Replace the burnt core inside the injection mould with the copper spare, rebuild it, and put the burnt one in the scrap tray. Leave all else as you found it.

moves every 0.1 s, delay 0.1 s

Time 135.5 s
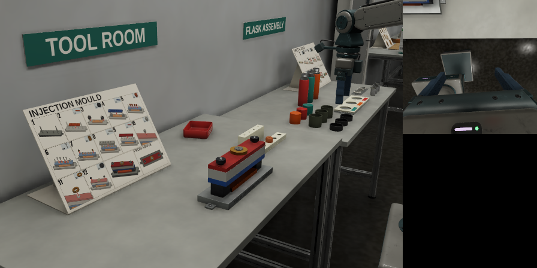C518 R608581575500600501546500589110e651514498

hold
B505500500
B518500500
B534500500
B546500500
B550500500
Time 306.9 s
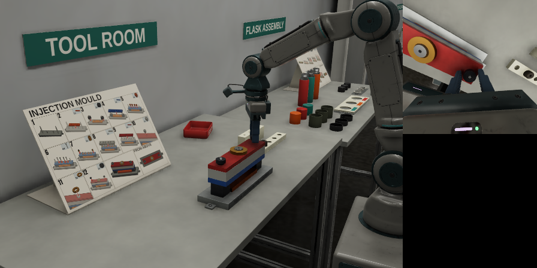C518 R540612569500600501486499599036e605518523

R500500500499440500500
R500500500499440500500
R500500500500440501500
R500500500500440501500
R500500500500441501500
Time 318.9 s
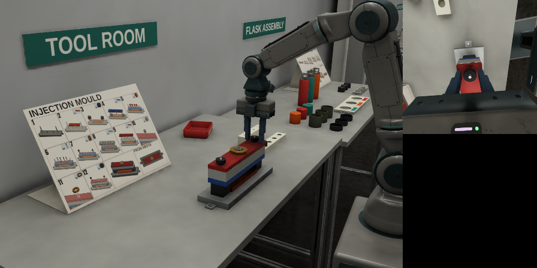C518 R540613569500600500594500467036e603518520

R500500500499440500500
R501500500499440500500
R500500500500440500500
R500499500500440501500
R500500500500440501500
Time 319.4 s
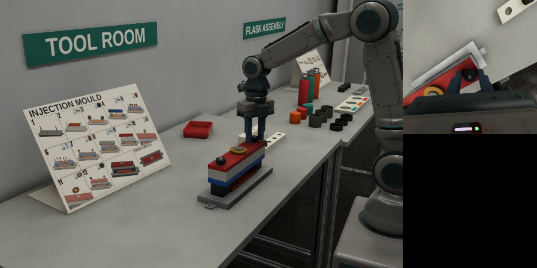C518 R540613569500600500574500568036e604518522

R500500500500441500500
R500500500500441500500
R500500501500440500500
R500500501500440500500
R500500500500440500500
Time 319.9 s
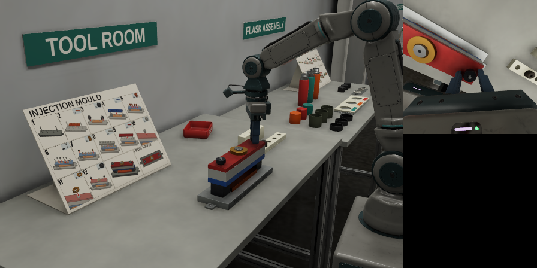C518 R540613569500600500475500597036e605518523

R500500500499440501500
R500500500499440501500
R500500500500441501500
R500500500500441500500
R500500500500440500500
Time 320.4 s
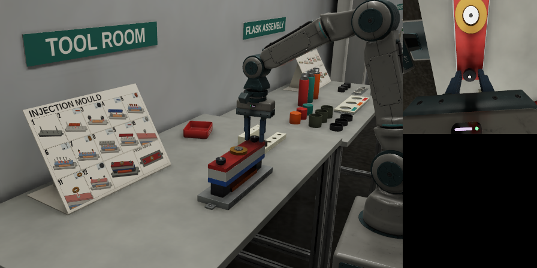C518 R540613569500600500403500524036e606518525

R500500500500440501500
R500500500500440501500
R500499500500444501500
R500500500500464500500
hold
